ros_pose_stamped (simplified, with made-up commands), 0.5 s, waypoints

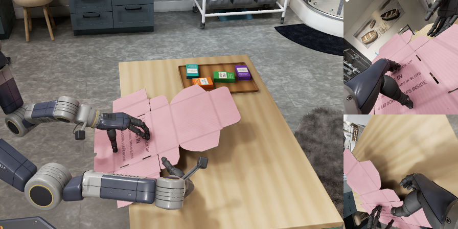R 655 -220 937, -19 96 -20, 58 -5 -81, 69, tips 15 5 125, 21 89 125, 4 90 125, -12 90 122, -28 91 108. L 540 -29 885, 41 0 -91, -91 0 -41, 96, tips 15 12 123, 21 -106 124, 4 -107 125, -13 -107 122, -28 -104 102. Base. Camera 524 -1054 1783, 12 79 -61, 99 -14 1
right_pose: {position: {x: 0.6545, y: -0.2202, z: 0.9370}, orientation: {x: -0.714, y: -0.299, z: -0.126, w: 0.620}}
right_gripper: {position: 0.0693}
right_thumb: {thumb_x: 0.0153, thumb_y: 0.0049, thumb_z: 0.1247}
right_index: {index_x: 0.0210, index_y: 0.0888, index_z: 0.1254}
right_middle: {middle_x: 0.0040, middle_y: 0.0895, middle_z: 0.1252}
right_ring: {ring_x: -0.0124, ring_y: 0.0896, ring_z: 0.1217}
right_little: {little_x: -0.0275, little_y: 0.0914, little_z: 0.1085}
left_pose: {position: {x: 0.5402, y: -0.0290, z: 0.8851}, orientation: {x: -0.692, y: 0.691, z: -0.148, w: 0.146}}
left_gripper: {position: 0.0960}
left_thumb: {thumb_x: 0.0149, thumb_y: 0.0124, thumb_z: 0.1229}
left_index: {index_x: 0.0211, index_y: -0.1060, index_z: 0.1241}
left_middle: {middle_x: 0.0039, middle_y: -0.1071, middle_z: 0.1252}
left_ring: {ring_x: -0.0125, ring_y: -0.1069, ring_z: 0.1215}
left_little: {little_x: -0.0281, little_y: -0.1044, little_z: 0.1022}
base: {forward: 0.0000, left: 0.0000, turn_left: 0.000}

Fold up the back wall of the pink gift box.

right_pose: {position: {x: 0.6546, y: -0.1743, z: 0.9251}, orientation: {x: -0.714, y: -0.298, z: -0.126, w: 0.621}}
right_gripper: {position: 0.0694}
right_thumb: {thumb_x: 0.0151, thumb_y: 0.0047, thumb_z: 0.1246}
right_index: {index_x: 0.0210, index_y: 0.0882, index_z: 0.1253}
right_middle: {middle_x: 0.0040, middle_y: 0.0904, middle_z: 0.1254}
right_ring: {ring_x: -0.0125, ring_y: 0.0897, ring_z: 0.1217}
right_little: {little_x: -0.0272, little_y: 0.0918, little_z: 0.1081}
left_pose: {position: {x: 0.5406, y: -0.0281, z: 0.8820}, orientation: {x: -0.687, y: 0.687, z: -0.168, w: 0.166}}
left_thumb: {thumb_x: 0.0151, thumb_y: 0.0120, thumb_z: 0.1231}
left_index: {index_x: 0.0211, index_y: -0.1057, index_z: 0.1242}
left_middle: {middle_x: 0.0042, middle_y: -0.1065, middle_z: 0.1256}
base: {forward: 0.0000, left: -0.0001, turn_left: 0.000}
